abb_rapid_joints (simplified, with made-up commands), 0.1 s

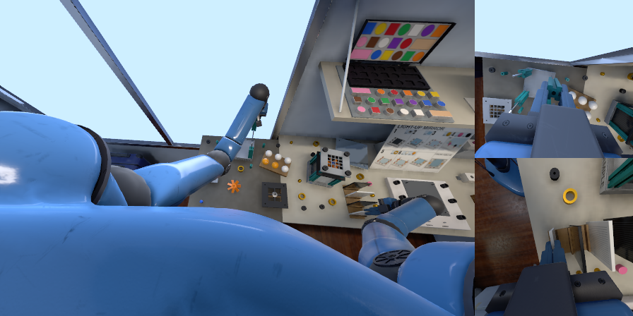R joints 54 32 49 7 -97 -156, 379 -582 108, -6 29 -96, 98 21 0, 5. L joints -15 33 79 -7 -96 21, 665 81 280, 29 4 -95, 13 -99 0, 25. Torso joints 830. Base. Camera 91 17 935, 43 12 -89, 28 -96 0
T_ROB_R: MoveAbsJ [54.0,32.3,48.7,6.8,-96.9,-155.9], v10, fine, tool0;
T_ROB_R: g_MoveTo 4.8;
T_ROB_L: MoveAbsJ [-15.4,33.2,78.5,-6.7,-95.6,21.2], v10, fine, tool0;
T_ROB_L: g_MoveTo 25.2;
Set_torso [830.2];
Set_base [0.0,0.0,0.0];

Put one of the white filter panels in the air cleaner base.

T_ROB_R: g_MoveTo 0.2;
T_ROB_L: MoveAbsJ [-15.3,31.8,74.5,-6.7,-90.3,21.8], v200, fine, tool0;
T_ROB_L: g_MoveTo 0.1;
Set_base [0.0,0.1,0.0];
